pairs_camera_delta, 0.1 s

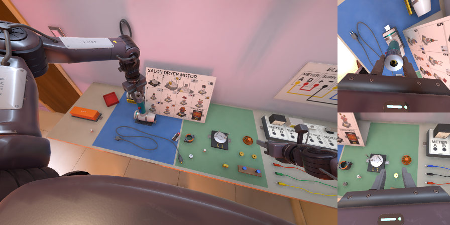R 426 133 557, 2 -4 100, 100 3 -2, 39. L -170 -87 707, -1 59 81, 71 -57 42, 42. Base. Camera 756, 0 -59 -81

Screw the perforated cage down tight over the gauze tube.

R: position x=+0 y=-1 z=+1 rotation rx=-0.1 ry=+0.1 rz=-0.1 | L: position x=+0 y=+0 z=+2 rotation rx=-0.3 ry=+15.7 rz=+21.7 grip=-3 | base forward=+0 left=+0 turn_left=+0.0
